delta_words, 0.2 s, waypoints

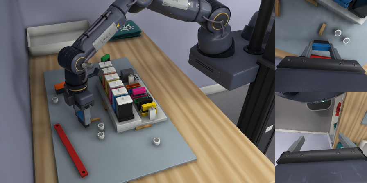R 327 262 1291, 0 100 0, -87 0 -50, 110. L -190 588 653, -1 100 0, 64 0 -77, 51. Base. Camera 644, 0 59 81, 100 0 0

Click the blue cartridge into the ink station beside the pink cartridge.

R right 0 tipaway 0 L right 7 up 44 away 8 ccw 4 close 12 B500500500
